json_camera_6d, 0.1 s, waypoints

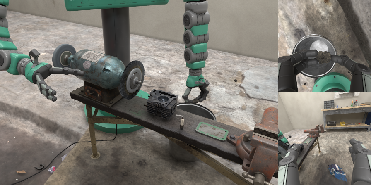R -234 -30 748, 91 34 -22, -38 51 -77, 126, tips 0 -75 146, 12 74 147, -12 74 147. L 272 50 1119, 8 92 38, -90 23 -37, 28, tips 0 23 129, 12 -23 130, -12 -22 130. Camera 1059, 0 -85 -53
{"right": {"position": [-0.234, -0.030, 0.748], "rotation": [0.152, -0.787, -0.598, -0.379, 0.512, -0.771], "gripper": 0.126, "thumb": [0.000, -0.075, 0.146], "index": [0.012, 0.074, 0.147], "middle": [-0.012, 0.074, 0.147]}, "left": {"position": [0.272, 0.050, 1.119], "rotation": [0.431, 0.315, -0.846, -0.899, 0.232, -0.372], "gripper": 0.028, "thumb": [0.000, 0.023, 0.129], "index": [0.012, -0.023, 0.130], "middle": [-0.012, -0.022, 0.130]}}

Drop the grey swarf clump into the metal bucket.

{"right": {"position": [-0.234, -0.030, 0.748], "rotation": [0.153, -0.787, -0.598, -0.380, 0.512, -0.771], "gripper": 0.126, "thumb": [0.000, -0.075, 0.146], "index": [0.012, 0.074, 0.147], "middle": [-0.012, 0.074, 0.147]}, "left": {"position": [0.278, 0.068, 1.189], "rotation": [0.413, 0.200, -0.889, -0.902, 0.229, -0.367], "gripper": 0.014, "thumb": [0.000, 0.020, 0.128], "index": [0.012, -0.021, 0.129], "middle": [-0.012, -0.021, 0.129]}}
